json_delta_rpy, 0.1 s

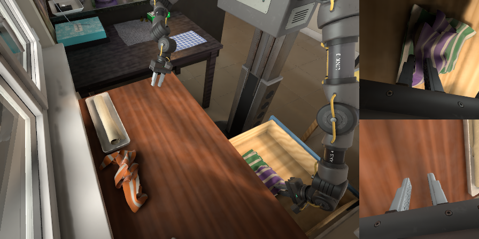R 466 -202 911, 47 16 -87, 88 -3 47, 31. L 228 521 709, 11 -59 -80, -4 -81 59, 18. Camera 783 602 1606, -32 -57 -76, -86 51 -1

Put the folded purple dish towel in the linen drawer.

{"left": {"position": {"x": -0.3, "y": 5.9, "z": 4.1}, "rotation": {"roll": 0.4, "pitch": 0.1, "yaw": 0.0}}}
